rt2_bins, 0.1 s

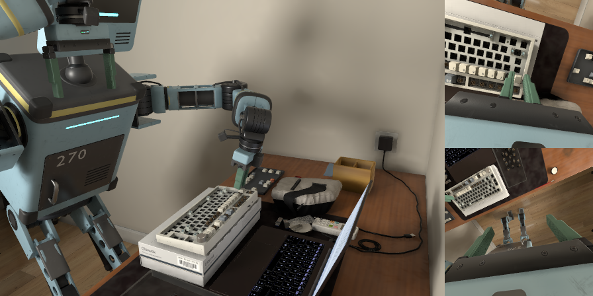R 400 -149 1216, 1 0 -100, 0 -100 0, 110. L 494 259 877, -25 -4 -97, -18 98 0, 19. Base. Camera 1073 -561 1319, -59 75 -31, 79 61 -2

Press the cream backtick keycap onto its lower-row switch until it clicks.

0 128 128 128 128 128 128 0 128 128 128 128 128 128 252 128 128 128
